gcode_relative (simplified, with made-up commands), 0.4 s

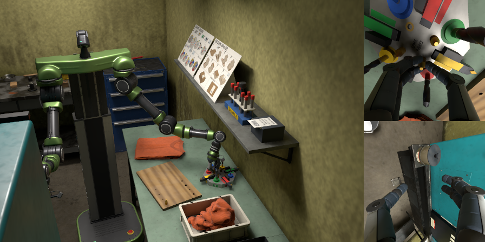R 777 -342 250, 67 -7 -74, 73 -7 67, 70, tips 0 -44 146, 12 43 147, -12 43 147. L 448 667 58, -4 7 -100, 40 -91 -8, 2, tips 0 9 144, 12 -11 146, -12 -9 146. Base. Camera 2133 -184 1386, -83 31 -46, 36 93 -1

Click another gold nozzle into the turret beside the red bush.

T1 G91 G1 X0.0 Y-0.5 Z-0.1 A0.0 B0.0 C0.0 S70.3
T2 G91 G1 X-1.1 Y-3.2 Z-8.4 A4.0 B1.8 C0.1 S0.0
T2 M100 (thumb) 0.0 -7.5 -4.8
T2 M100 (index) 0.0 6.7 -4.4
T2 M100 (middle) 0.0 8.0 -5.0
